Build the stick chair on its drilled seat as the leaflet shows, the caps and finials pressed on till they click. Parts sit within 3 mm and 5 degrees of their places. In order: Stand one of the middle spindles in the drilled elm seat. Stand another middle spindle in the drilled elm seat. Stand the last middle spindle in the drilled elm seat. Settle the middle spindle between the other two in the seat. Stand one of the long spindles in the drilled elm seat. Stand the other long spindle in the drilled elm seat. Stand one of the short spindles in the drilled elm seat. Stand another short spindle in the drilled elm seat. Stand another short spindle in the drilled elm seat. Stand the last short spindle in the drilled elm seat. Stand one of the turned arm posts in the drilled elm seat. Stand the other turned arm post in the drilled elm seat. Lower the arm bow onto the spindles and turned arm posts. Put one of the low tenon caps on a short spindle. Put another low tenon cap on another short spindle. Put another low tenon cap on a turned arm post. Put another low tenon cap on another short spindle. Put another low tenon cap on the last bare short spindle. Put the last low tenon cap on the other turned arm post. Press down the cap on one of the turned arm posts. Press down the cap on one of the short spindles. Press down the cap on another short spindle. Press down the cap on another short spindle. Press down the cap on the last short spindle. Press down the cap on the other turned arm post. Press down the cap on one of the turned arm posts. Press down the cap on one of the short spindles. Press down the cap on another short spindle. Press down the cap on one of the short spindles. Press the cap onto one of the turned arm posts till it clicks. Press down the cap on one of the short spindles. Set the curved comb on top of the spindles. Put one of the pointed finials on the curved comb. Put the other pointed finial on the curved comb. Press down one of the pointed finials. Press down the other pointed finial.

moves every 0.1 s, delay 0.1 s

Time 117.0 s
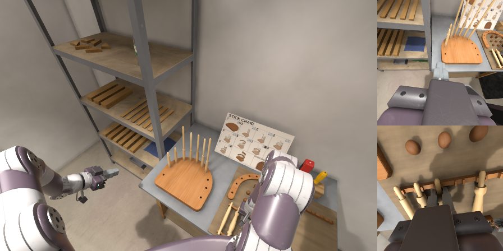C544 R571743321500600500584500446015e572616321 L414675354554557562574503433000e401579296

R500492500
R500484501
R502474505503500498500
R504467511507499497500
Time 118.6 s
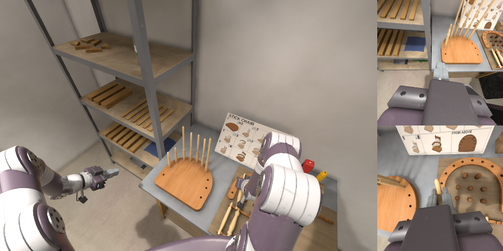C544 R568704357513576564596507471015e561591318 L414675354554557562574503433000e401579296

R480486518516491497500
R479487517516491498500
R477489514516491498500
R476490513517491498500
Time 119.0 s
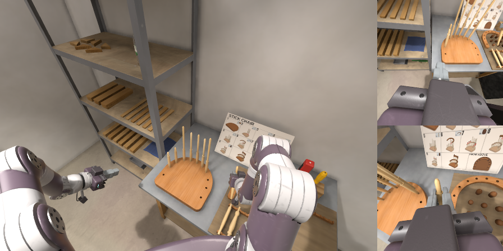C544 R560699364508561579598508484015e556595319 L414675354554557562574503433000e401579296

R475491511517491498500
R474492509516491498500
R474494507516490499500
R473496505516490499500
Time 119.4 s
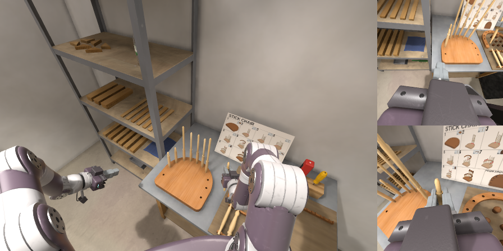C544 R548694371497537593600506501015e552603320 L414675354554557562574503433000e401579296

R473498503516491499500
R473499501516491500500
R473501501516490500500
R474504503514491500500
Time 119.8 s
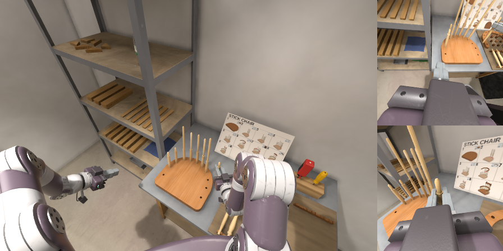C544 R536694373484514598599502516015e547616321 L414675354554557562574503433000e401579296

R479507509510494501500
R484510515506496501500
R491511513503498500500
R497509508
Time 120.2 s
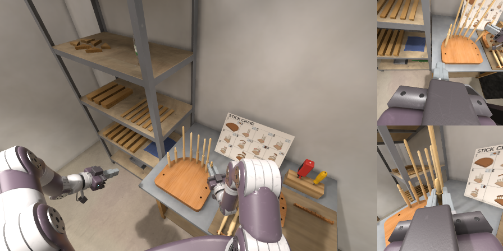C544 R528697377476500597597500524015e543628321 L414675354554557562574503433000e401579296

R500505503
hold
hold
hold
R500503500
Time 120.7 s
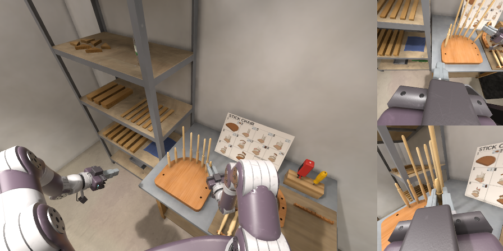C544 R527699380476500597597500524015e542631321 L414675354554557562574503433000e401579296

R500506500
R501508499
R501509499
R500512499
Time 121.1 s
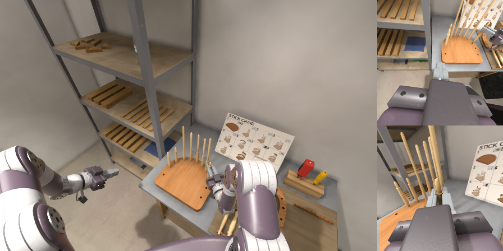C544 R527702380476500597597500524015e542634321 L414675354554557562574503433000e401579296

R500514499
R501512499
R501510498
R500505498
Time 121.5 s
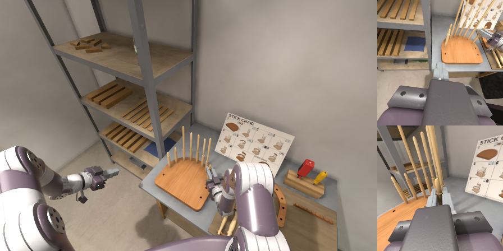C544 R527708380476500597597500524015e542640320 L414675354554557562574503433000e401579296

R500501499
hold
hold
R501500499499500500513
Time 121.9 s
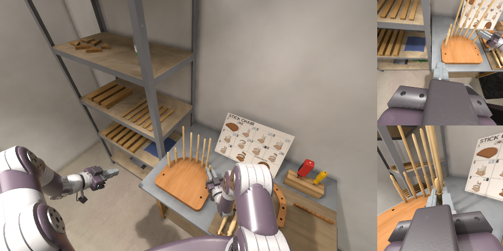C544 R527709380476500597597500524015e542641320 L414675354554557562574503433000e401579296

hold
hold
hold
R500499497
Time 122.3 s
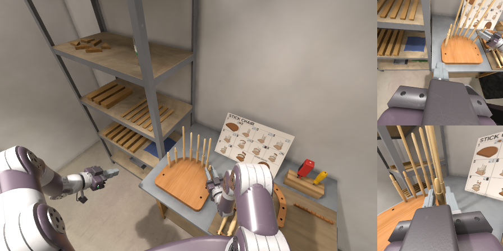C544 R527709380476501597597500524028e542641320 L414675354554557562574503433000e401579296

R502499492
R505499486
R509499482497502501500
R513500481494503501500
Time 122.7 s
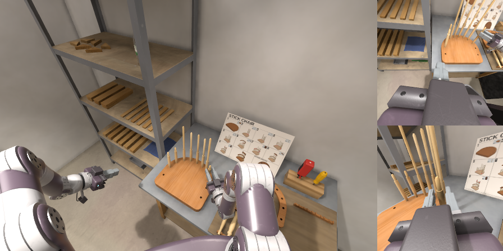C544 R528709377476501597597500524028e543641319 L414675354554557562574503433000e401579296

R516501488490504502500
R517503495486506503500
R518504497484508503500
R518504497484508503500
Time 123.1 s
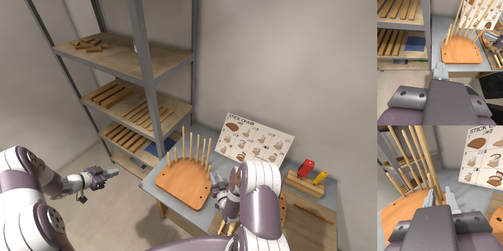C544 R534710371482515597598506517028e546633319 L414675354554557562574503433000e401579296

R517505495484507503500
R517506493483508503500
R517506491483508503500
R515506490484508503500
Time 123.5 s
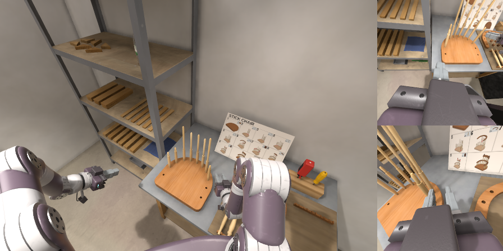C544 R541712369490536593599513505028e549622321 L414675354554557562574503433000e401579296

R514506488484508503500
R513506487483508503500
R512507486483508503500
R511507484484507504500
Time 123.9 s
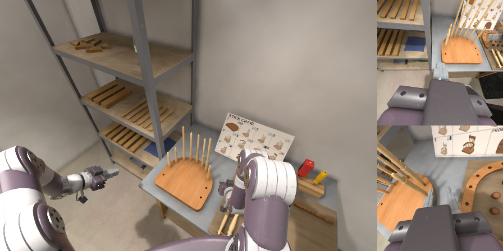C544 R548716364499560580598518487028e550613323 L414675354554557562574503433000e401579296

R510507483483507504500
R508508482483507503500
R506508481483507503500
R505508481483507503500
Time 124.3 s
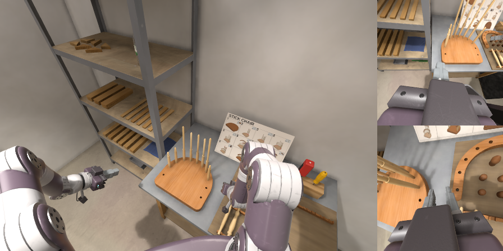C544 R552720356503578562594518472028e552606324 L414675354554557562574503433000e401579296

R504508480483506503500
R503508480483506502500
R502509479482506502500
R501509479482506503500
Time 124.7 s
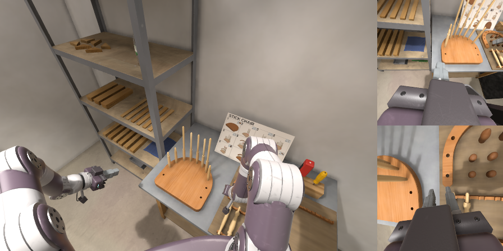C544 R554723347504591540590514459028e552601325 L414675354554557562574503433000e401579296

R500509479483505503500
R499509480483505502500
R499511481484504502500
R498513483486503502500
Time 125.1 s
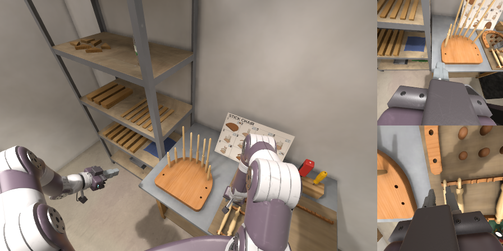C544 R554728338503599515586505449028e552601327 L414675354554557562574503433000e401579296

R499512489491503502500
R500510494
R500505498499500500500
hold
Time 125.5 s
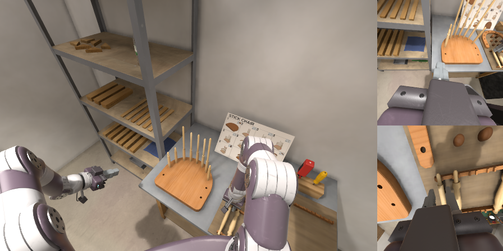C544 R553733333500600500584500445028e553606329 L414675354554557562574503433000e401579296

hold
hold
R501509499
R502519499
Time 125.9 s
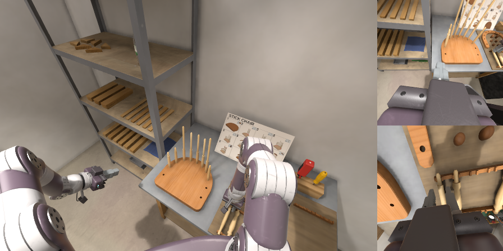C544 R553734333500600500584500445028e552607329 L414675354554557562574503433000e401579296

R502520499
R501516499
R500509499
hold
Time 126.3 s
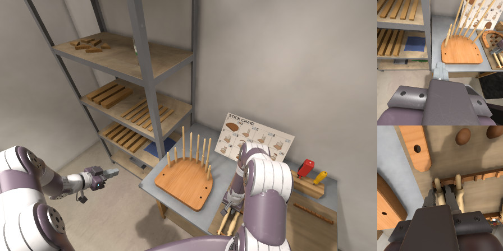C544 R553742333500600499584500445028e553615329 L414675354554557562574503433000e401579296

hold
R500499499500500500472
hold
hold
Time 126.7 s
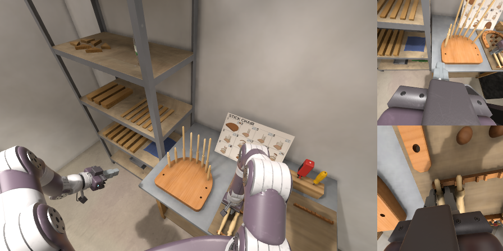C544 R553743333500600500584500445015e553616330 L414675354554557562574503433000e401579296

hold
R500498499
R500492499
R500484500501500500500
R501474504504499499500
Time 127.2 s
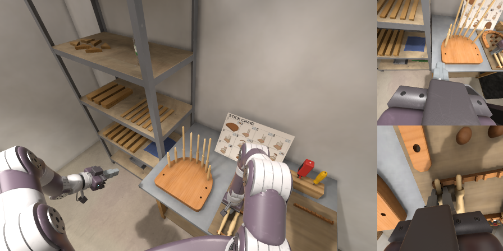C544 R553741333500600500584500445015e553614329 L414675354554557562574503433000e401579296

R502466508507498499500
R502466514511497500500
R501469518515496500500
R500472520517495501500
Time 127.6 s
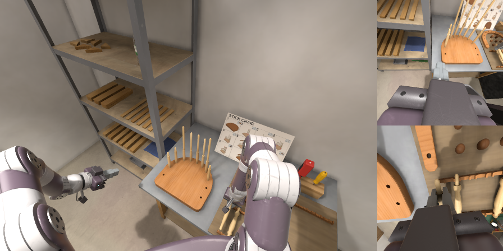C544 R554728337501599511585505448015e553602327 L414675354554557562574503433000e401579296

R500474520518494501500
R500475520518494501500
R499477520517494501500
R498479520517493501500
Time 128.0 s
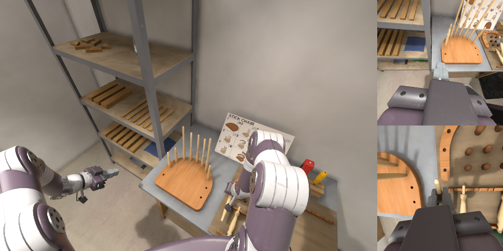C544 R554716346499593536589517459015e554593323 L414675354554557562574503433000e401579296

R496480519517492501500
R495480518517492501500
R495482517517492501500
R493483517517491501500
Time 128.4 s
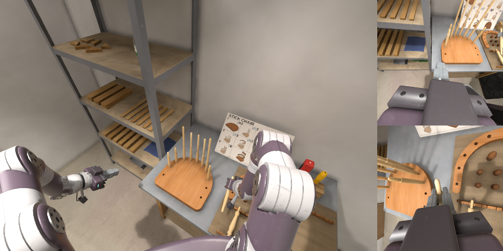C544 R552708355493581558593527474015e557592320 L414675354554557562574503433000e401579296

R492485516516491500500
R491486514516491500500
R489486513516490500500
R487488511516490500500
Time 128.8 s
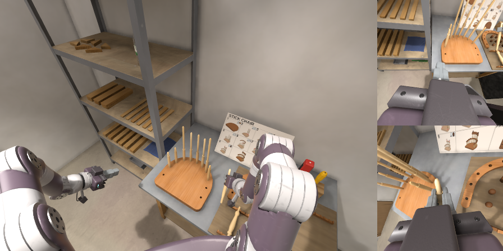C544 R549701363484565574595530494015e559595319 L414675354554557562574503433000e401579296

R486489509516490500500
R485490507515489500500
R485491505515489499500
R484492502515489499500
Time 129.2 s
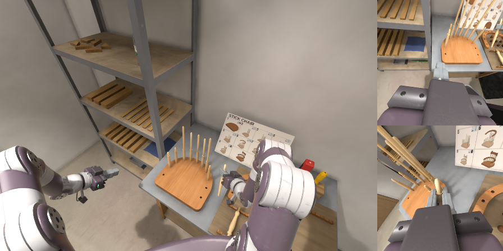C544 R542696367471546584594528516015e560601319 L414675354554557562574503433000e401579296

R483493500515489500500
R483495497515489499500
R484497493515489499500
R485499490515490499500
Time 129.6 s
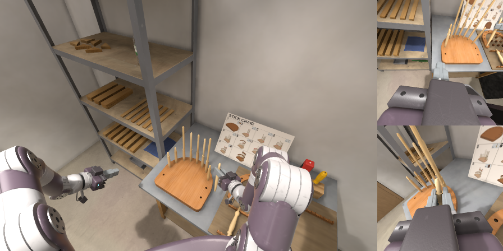C544 R535693368458528586590520537015e561609319 L414675354554557562574503433000e401579296

R486500488516490499500
R488502487515490499500
R489505488514492499500
R487508497511494499500
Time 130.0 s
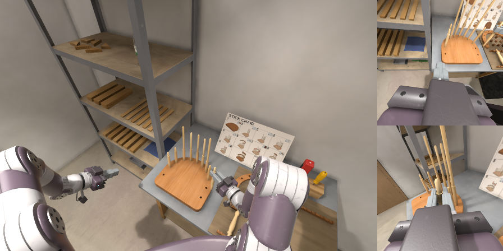C544 R528693364445509583583508554015e562620317 L414675354554557562574503433000e401579296

R485510507507496499500
R488510509
R494508505
R498504502
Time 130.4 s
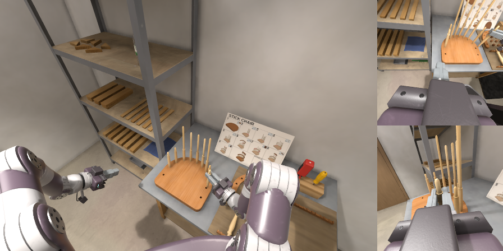C544 R523698366440499580580500560015e558630318 L414675354554557562574503433000e401579296

hold
hold
hold
R500503499
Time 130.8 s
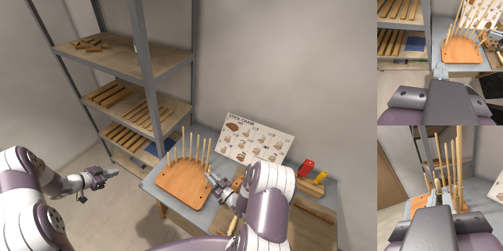C544 R522699366440500580580500560015e558631319 L414675354554557562574503433000e401579296

R500507499
R500509499
R500509499
R500512499
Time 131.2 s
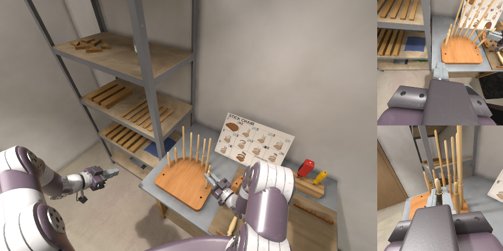C544 R522702366440500580580500560015e557634318 L414675354554557562574503433000e401579296

R500514499
R500513499
R500511499
hold
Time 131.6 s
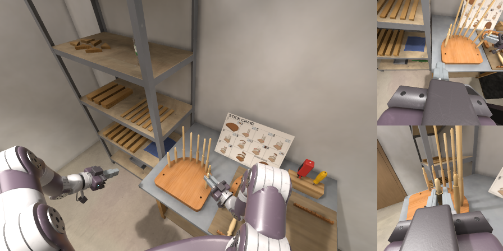C544 R522708366440500580580500560015e557640318 L414675354554557562574503433000e401579296

R500501498
hold
hold
R501501499499500500519
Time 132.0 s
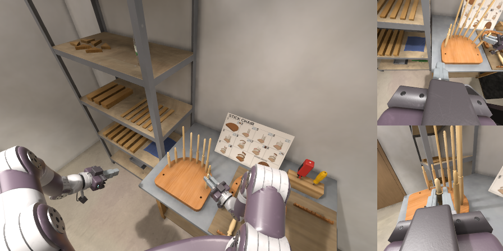C544 R522709367440499580580500560015e557641318 L414675354554557562574503433000e401579296

hold
hold
hold
R501498498
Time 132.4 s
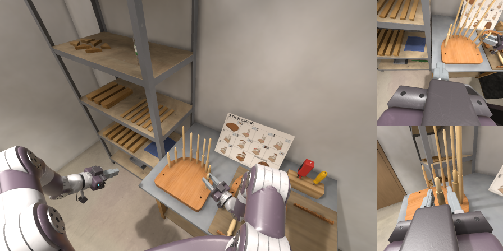C544 R522709366440500580580500560034e557641317 L414675354554557562574503433000e401579296

R505498492
R510499487499501500500
R518499485497503499500
R525500485494505498500
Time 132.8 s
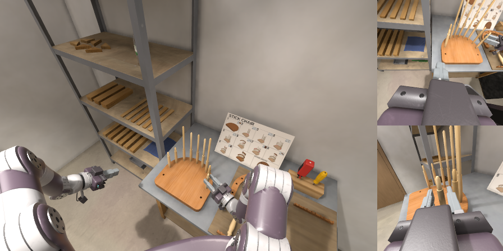C544 R524709363441501581581500559034e560641316 L414675354554557562574503433000e401579296

R528501491491509498500
R528503498488512498500
R528503500487513497500
R528504499487513497500
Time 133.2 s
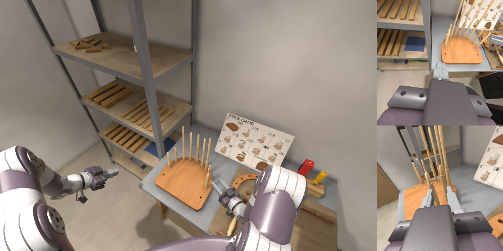C544 R536710360452513587588505548034e567634313 L414675354554557562574503433000e401579296

R528504498486513497500
R528504496486513497500
R529504494486513498500
R529505493485513498500
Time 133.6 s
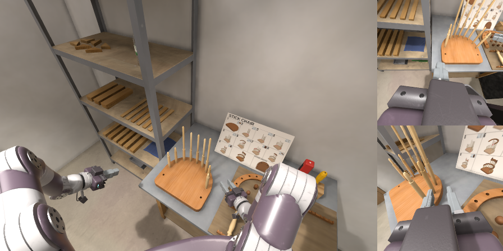C544 R548712358470533589595509529034e570625312 L414675354554557562574503433000e401579296

R529506492485513498500
R528506490485512498500
R528505488485512499500
R528506487485513499500
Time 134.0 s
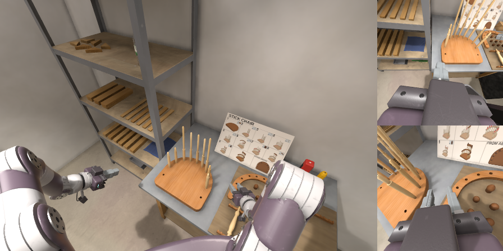C544 R561715355487553584599511508034e573616311 L414675354554557562574503433000e401579296

R528507485485512499500
R527506484484512499500
R526506482484512500500
R525507480484511500500
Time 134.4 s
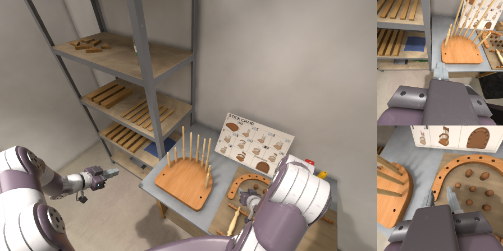C544 R573718348502571570599510488034e575608311 L414675354554557562574503433000e401579296

R524507478483511500500
R523507476483511501500
R521508475484511502500
R519508473483511502500
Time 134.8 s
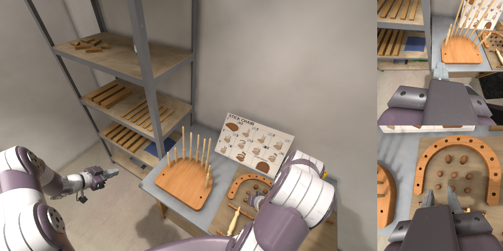C544 R583721339510586550595506470034e578603310 L414675354554557562574503433000e401579296

R517508470483510503500
R515508468483509504500
R511509466483509504500
R507510465483509505500
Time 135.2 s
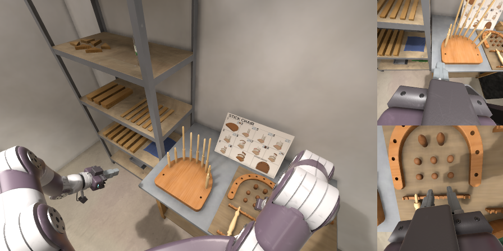C544 R589725327511595529590503457034e582601308 L414675354554557562574503433000e401579296

R501512466485507507500
R496513470487505507500e509511498
R496512480492503505500e508512502
R497510491496501503500
